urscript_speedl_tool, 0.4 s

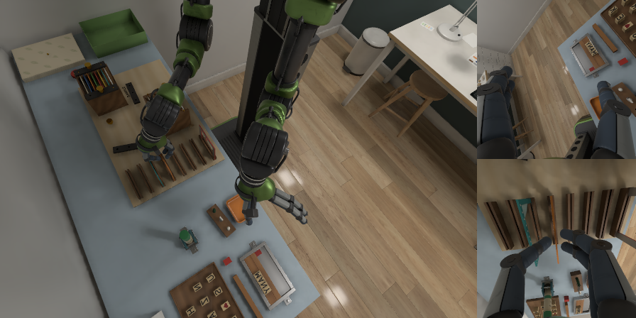R -202 787 360, 7 100 4, 84 -8 54, 13, tips 0 -16 146, 12 14 147, -12 14 146. L 148 598 111, 52 71 -46, -81 59 0, 126, tips 0 75 145, 12 -74 147, -12 -74 147. Base. Camera 917, 9 91 41, 100 -9 0

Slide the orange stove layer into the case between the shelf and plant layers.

speedl(in_tool([0.014, -0.001, 0.035, 0.00, 0.00, 0.00]), a=5) # right
rq_move(251) # right
set_thumb([0.000, 0.014, 0.000]) # right
set_index([0.000, -0.013, 0.000]) # right
set_middle([0.000, -0.012, 0.000]) # right
speedl(in_tool([0.000, 0.000, 0.000, 0.00, 0.00, 0.00]), a=5) # left
rq_move(0) # left
set_thumb([0.000, 0.000, 0.000]) # left
set_index([0.000, 0.000, 0.000]) # left
set_middle([0.000, 0.000, 0.000]) # left
set_base([0.000, 0.000, 0.000])
